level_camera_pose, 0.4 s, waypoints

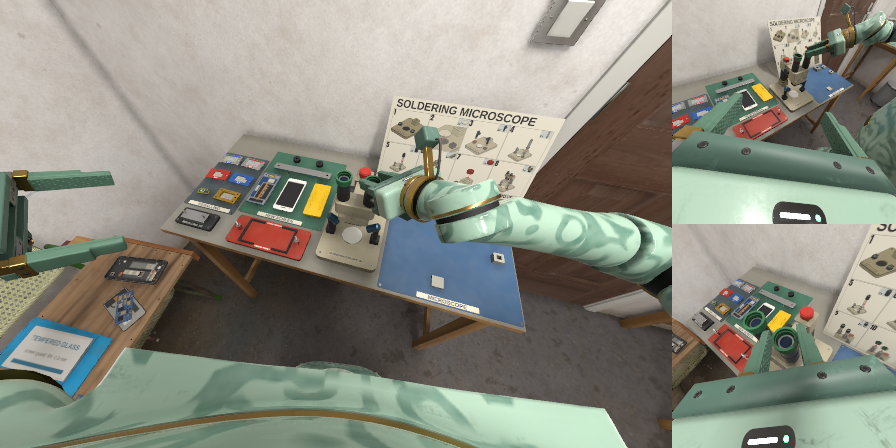R 76 322 328, -40 50 77, 88 -3 47, 35. L -305 234 185, 76 38 53, 53 10 -84, 110. Base. Camera 1331, 0 82 57, 100 0 0
R519581332460550577588497547035 L424558296576538553553510416110 B500500500

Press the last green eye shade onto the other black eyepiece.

R519585332461551576588497547025 L424559296576538552553510416110
